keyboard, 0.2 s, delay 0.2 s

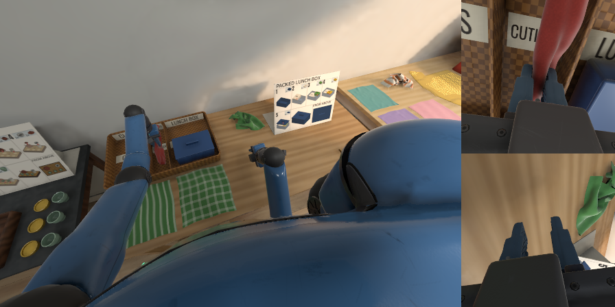R 111 646 393, -17 81 56, -31 -58 75, 32. L -407 693 485, 0 100 0, 94 0 34, 16. Base. Camera 1536, 0 85 52, 100 0 0

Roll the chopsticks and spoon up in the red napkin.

L> r10 s1 x1
